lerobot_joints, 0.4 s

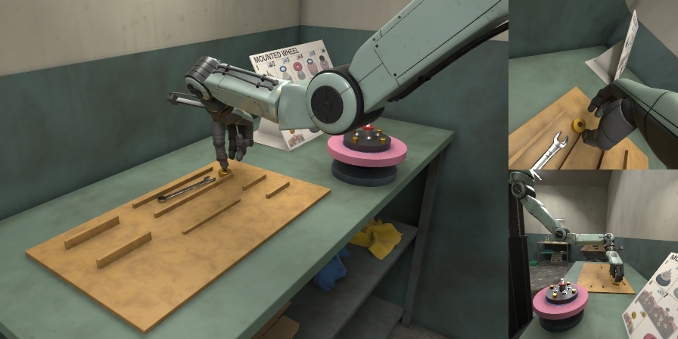R joints -11 39 53 -36 -81 72, 777 18 60, -1 -1 -100, 50 -86 1, 39, tips 20 28 148, 31 87 150, 8 85 149, -13 48 78. Torso joints 734. Base. Camera -116 556 493, 75 -52 -41, -57 -82 0
{"j1.pos": -10.7, "j2.pos": 39.4, "j3.pos": 53.5, "j4.pos": -35.5, "j5.pos": -81.1, "j6.pos": 72.1, "grip.pos": 34, "thumb_x.pos": 19.6, "thumb_y.pos": 28.1, "thumb_z.pos": 148.1, "index_x.pos": 30.7, "index_y.pos": 86.8, "index_z.pos": 149.8, "middle_x.pos": 8.1, "middle_y.pos": 85.1, "middle_z.pos": 149.0, "ring_x.pos": -13.3, "ring_y.pos": 48.4, "ring_z.pos": 78.5, "t1.pos": 734.1, "forward.pos": 0.0, "left.pos": 0.0, "turn_left.pos": 0.0}

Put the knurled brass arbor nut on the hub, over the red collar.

{"j1.pos": -10.9, "j2.pos": 39.9, "j3.pos": 51.6, "j4.pos": -35.2, "j5.pos": -79.4, "j6.pos": 72.9, "grip.pos": 38, "thumb_x.pos": 19.5, "thumb_y.pos": 24.6, "thumb_z.pos": 148.6, "index_x.pos": 30.8, "index_y.pos": 87.1, "index_z.pos": 149.7, "middle_x.pos": 7.9, "middle_y.pos": 88.2, "middle_z.pos": 149.4, "ring_x.pos": -13.2, "ring_y.pos": 48.9, "ring_z.pos": 79.8, "t1.pos": 734.1, "forward.pos": 0.0, "left.pos": 0.0, "turn_left.pos": 0.0}
